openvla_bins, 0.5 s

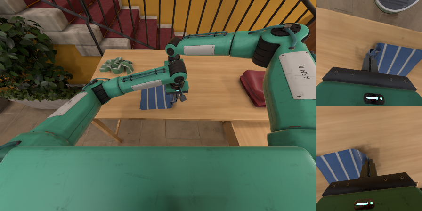R 105 -190 712, 12 51 85, 99 -8 -9, 4. L 105 -49 621, 12 42 90, -99 8 10, 2. Base. Head 0 57. Camera 1416, 0 -54 -84

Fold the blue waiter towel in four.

90 119 114 136 146 116 3 90 120 114 141 146 118 7 128 128 128 128 128
